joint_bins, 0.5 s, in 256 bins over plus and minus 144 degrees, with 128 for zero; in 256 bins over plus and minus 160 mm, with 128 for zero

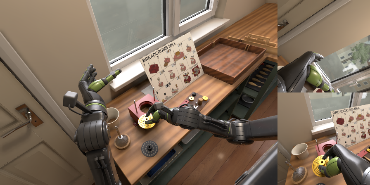R joints 27 3 -50 120 -13 -95 98, 461 50 134, 37 56 -74, 83 -56 -1, 8, tips 15 31 124, 15 63 125, 7 45 63, -11 43 56, -22 42 51. L joints 33 18 -1 128 34 -64 103, 529 148 416, 50 -86 14, -87 -49 10, 96, tips 15 12 123, 21 -106 124, 4 -106 125, -13 -107 122, -28 -104 102. Torso joints 426. Base. Camera 109 237 682, 66 -31 -69, -54 -83 -13

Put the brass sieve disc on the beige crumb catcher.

132 126 134 117 122 127 134 0 128 128 128 128 127 128 128 128 128 128 128 128 128 128 128 128 128 128 128 128 128 128 255 128 128 128 128 128 128 128 128 128 128 128 128 128 128 128 128 128 128 128
